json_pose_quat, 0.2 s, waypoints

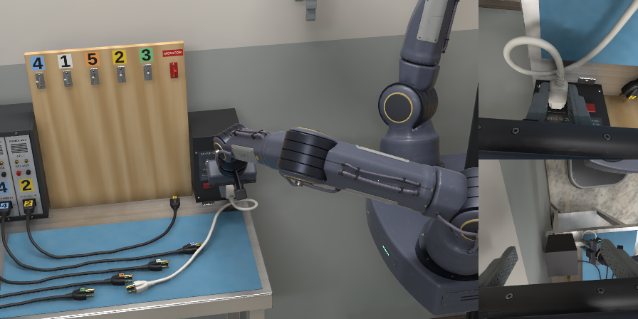R 277 -350 475, 0 0 -100, 0 100 0, 110. L 473 -244 56, -1 -46 -89, 100 -1 0, 23. Camera 673 1334 1155, -12 -84 -54, -99 15 -1
{"right": {"position": [0.277, -0.350, 0.475], "rotation": [0.001, 0.000, -1.000, -0.001], "gripper": 0.110}, "left": {"position": [0.473, -0.244, 0.056], "rotation": [0.165, 0.691, 0.683, -0.170], "gripper": 0.023}}

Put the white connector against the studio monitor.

{"right": {"rotation": [0.000, 0.000, -1.000, 0.000]}, "left": {"position": [0.473, -0.255, 0.056], "rotation": [0.166, 0.691, 0.683, -0.170], "gripper": 0.000}}
